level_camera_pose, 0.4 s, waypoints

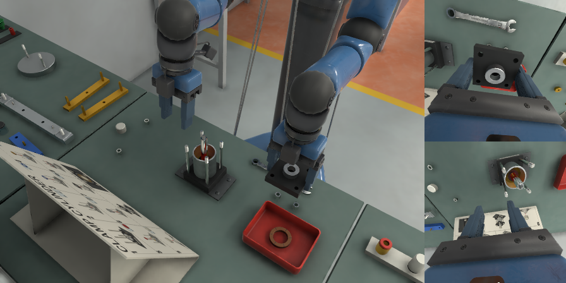R -85 550 574, -8 99 -11, 81 0 -59, 47. L 165 629 475, -2 100 -3, 81 0 -59, 80. Base. Camera 1599, -1 74 67, 100 1 0
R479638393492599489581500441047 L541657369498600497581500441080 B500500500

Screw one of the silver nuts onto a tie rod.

R454659403497600495581500442026 L515638380495600494580501441070
